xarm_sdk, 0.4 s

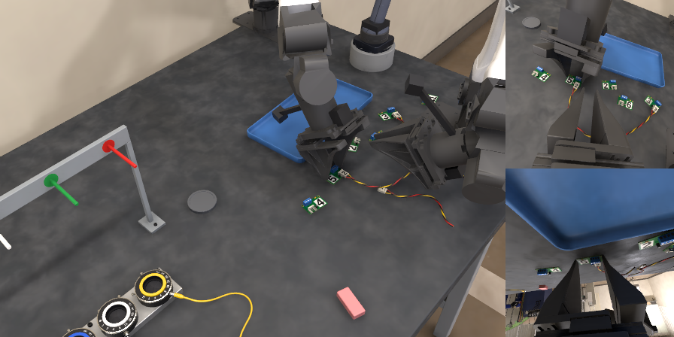R 351 187 14, -5 56 -83, -100 -9 0, 39. L 300 245 86, 24 -78 -58, -96 -30 0, 18. Camera 871 606 652, -45 -56 -69, -74 67 -5
right.set_servo_cartesian([351.1, 186.8, 13.7, 179.9, 34.3, -84.8])
right.set_gripper_position(440)
left.set_servo_cartesian([300.2, 245.0, 85.6, -179.5, -54.5, -73.2])
left.set_gripper_position(202)

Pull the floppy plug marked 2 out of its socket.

right.set_servo_cartesian([343.7, 177.8, 45.3, 179.2, 33.0, -80.4])
right.set_gripper_position(326)
left.set_servo_cartesian([306.5, 230.4, 87.3, -180.3, -54.5, -72.1])
